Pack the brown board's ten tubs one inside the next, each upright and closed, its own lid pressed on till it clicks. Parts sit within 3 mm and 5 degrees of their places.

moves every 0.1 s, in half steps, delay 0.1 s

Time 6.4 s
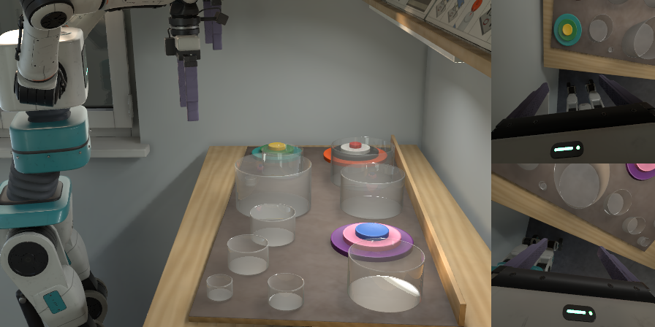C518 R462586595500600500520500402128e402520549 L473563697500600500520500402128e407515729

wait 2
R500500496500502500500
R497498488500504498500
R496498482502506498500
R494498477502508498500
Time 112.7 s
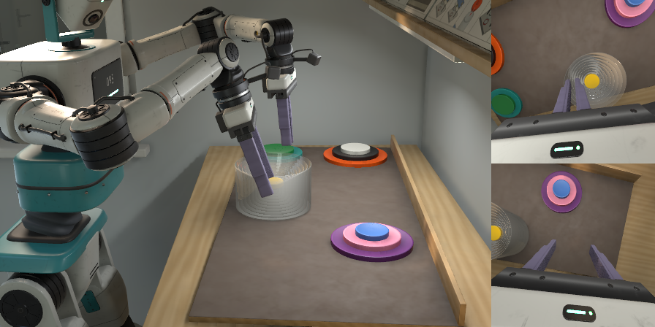C518 R506609536533594498494500400085e440566478 L521612619510599500476502403012e472548680

R599520524501496490500 L565488586500484484540e480492542
R599524524499496490500 L565490586500484482540e482500540
R601526524499496490500 L565500588500482482540
R601528526499496490500 L565508588498482484540
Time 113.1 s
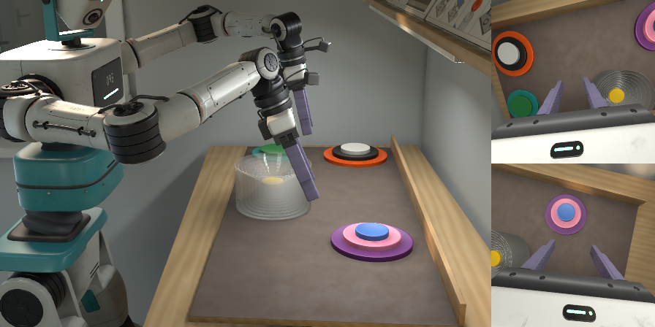C518 R528614541539592499497500400090e450568488 L536610639523597502489504401051e468548690

R599530524501496490500 L565512586500484484540
R597532523501496490500 L565516584500484482537
R593536523499496492500 L565518584500484482500
R585538522499496492500 L565520586500484484500
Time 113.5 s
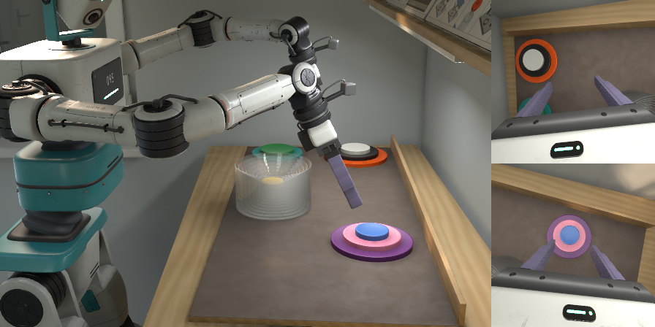C518 R550621547543590501500500400090e458570502 L550613658534594505502504400107e465552697

R560542514499496492500 L565522586500484484500
R533542507 L563524584500484482500
R512526503 L563524584500484482500
R504508500 L561528584500484484500
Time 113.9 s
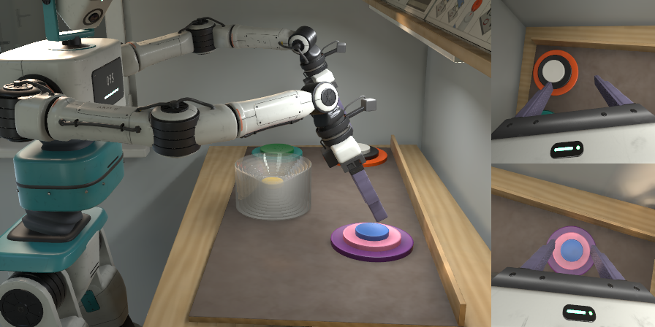C518 R561630549546589501503500400090e463574514 L564618677544589510515503401107e464557699

L558530579498484484500
L555532571500486484500
L539538550501492488500
L521540526499496494500
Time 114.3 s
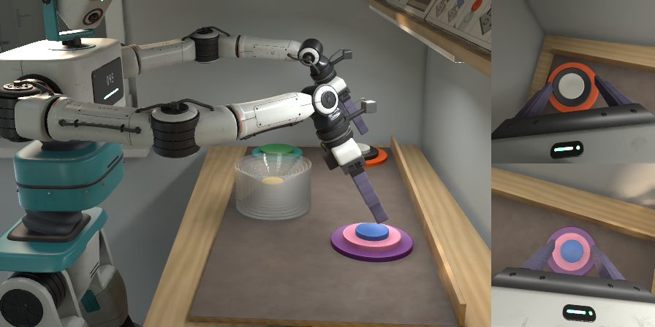C518 R561630549547588501503500400090e463574514 L576625694552584515526501403107e466563698

L509526507
hold
hold
L500500500
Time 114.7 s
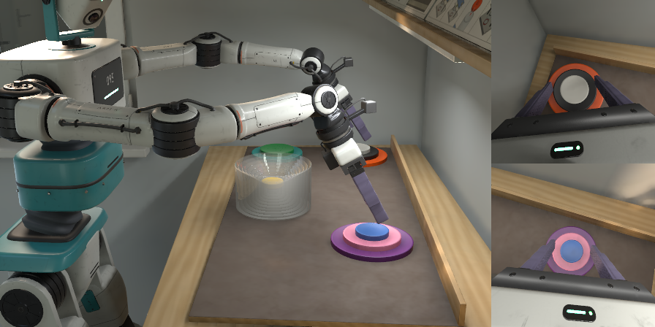C518 R561630549547588501503500400090e463574514 L578630696554583515527500404107e467566697

R500504500
R500524500 L500500500
R500546500
R500546500
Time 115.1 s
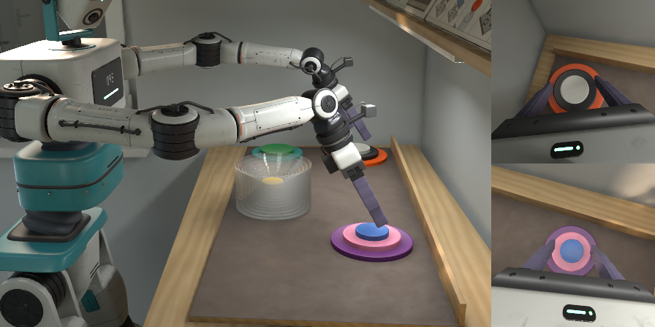C518 R561633549547588501502500400090e462575514 L578630696554583515527500404107e467566697

R500532500
R500516502
hold
R500500500
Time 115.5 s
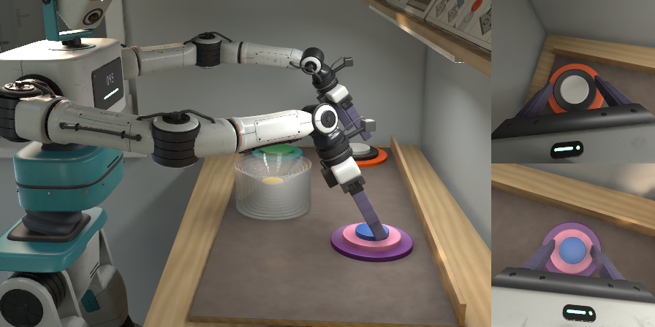C518 R561639549547588501502500400090e462579515 L578630696554583515527500404107e467566697

R500500498500500500473
hold
hold
hold
hold
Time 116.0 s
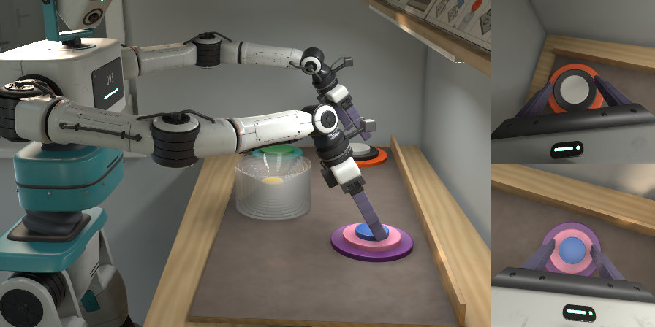C518 R561639549547588501502500400087e462579515 L578630696554583515527500404107e467566697

hold
R500496502
R497478506500500500493
R489458513500498500504
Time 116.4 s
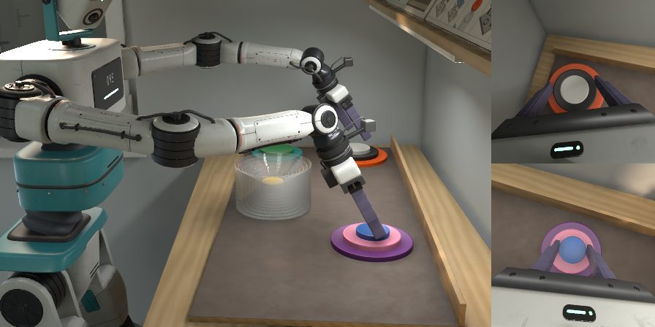C518 R561639549547588501502500400068e462579515 L578630696554583515527500404107e467566697

R473444529500496500500
R458438546500494500500
R451436555500490500500
R448438561500490502500
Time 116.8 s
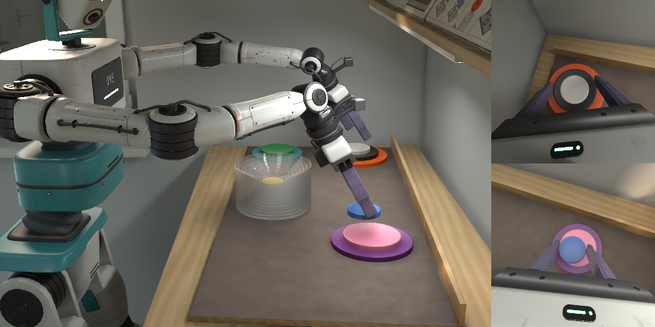C518 R555628556547588502505500400068e462574512 L578630696554583515527500404107e467566697

R444440562500490502500
R442442566500490502500
R442450566500490502500
R439460570500488502500e503486514
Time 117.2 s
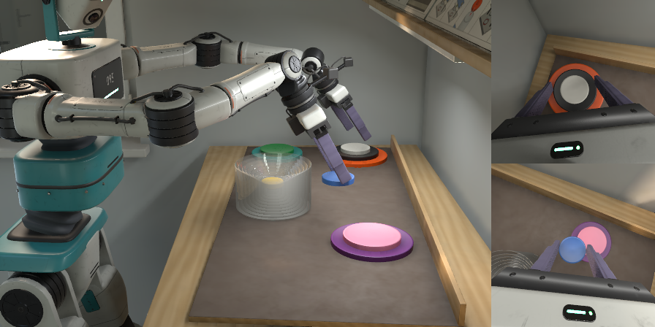C518 R543614569547588506513500401068e462567511 L578630696554583515527500404107e467566697

R437474573500488500500 Le502492498
R433490575500488500500
R433498577500488500500
R433504577500488502500
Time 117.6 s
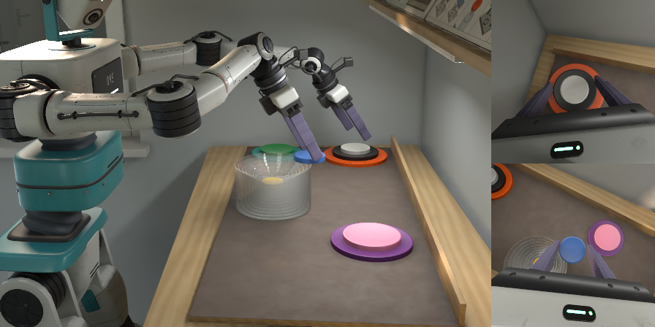C518 R529608585546588510522499402068e463564514 L578630696554583515527500404107e467565696

R435510575502488502500
R440516568502488502500
R458530546500492500500
R478538524500496500500
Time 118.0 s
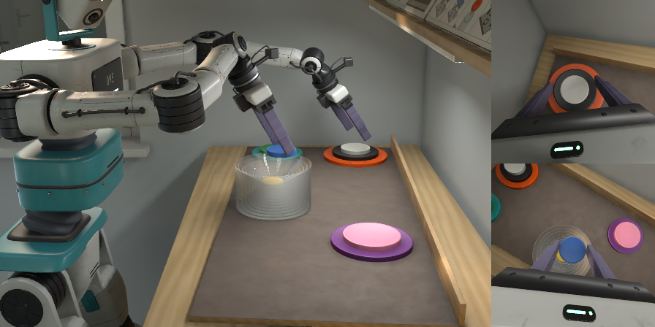C518 R515610602545588514530500405068e464565521 L578630696554583515527500404107e467565697

R491526511
hold
hold
hold
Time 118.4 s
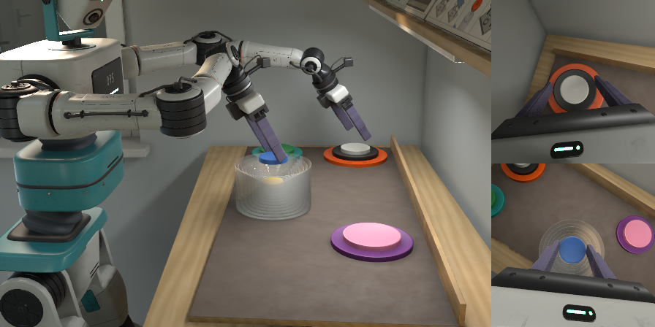C518 R512615605545588515532500405068e464567523 L578630696554583515527500404107e467565697

hold
hold
hold
R502500498
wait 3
R498526500
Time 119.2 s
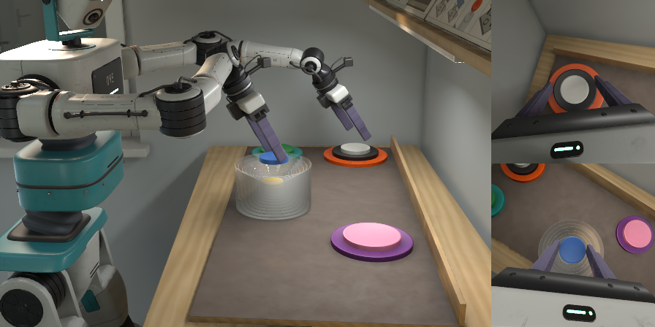C518 R512615605545588515532500405068e464567522 L578630696554583515527500404107e467565697

R496552498
R498552498
R500536500500500500510
R500518500500500500509
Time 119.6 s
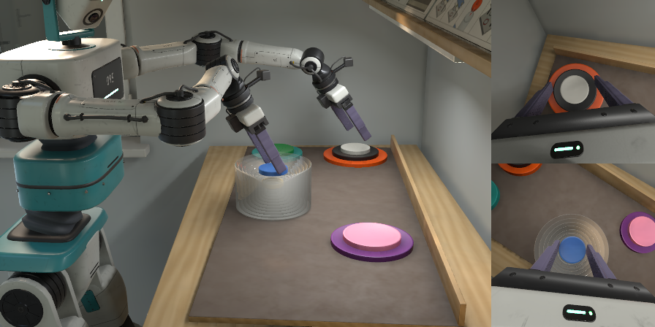C518 R511624605545588515532500405068e464571521 L578630696554583515527500404107e467565697

hold
hold
R500498500498500502460
R500496500495500511460
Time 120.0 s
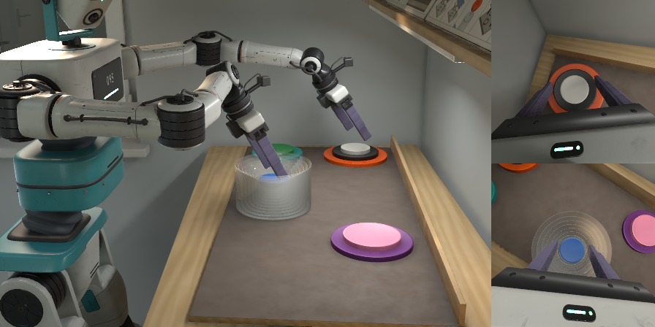C518 R511626605545588515532500405077e464572521 L578630696554583515527500404107e467565697

R498494500494500519464
R498496500492500523500
R498500500492500525500
R498502500492500525500
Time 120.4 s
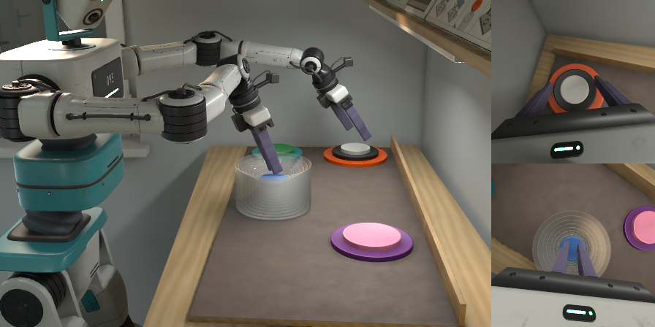C518 R511625604534594511532500405020e465570526 L578630696554583515527500404107e467565697

R500502500492500523500
R500502500492500523500
R498504500492500521500
R498512500495500513500
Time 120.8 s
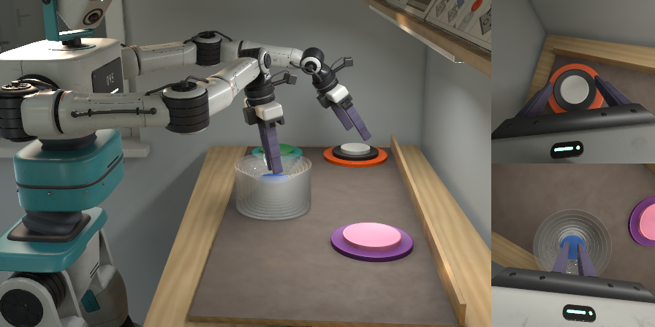C518 R511626604515599505532500405020e466569535 L578630696554583515527500404107e467565697

R500522500
R500522498
R500514500
R502506500500500500500
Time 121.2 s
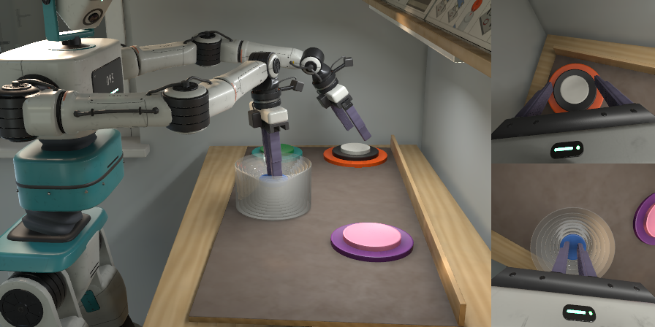C518 R511629604509600503532500405020e466570538 L578630696554583515527500404107e467565697

R500504500
hold
hold
R500510500
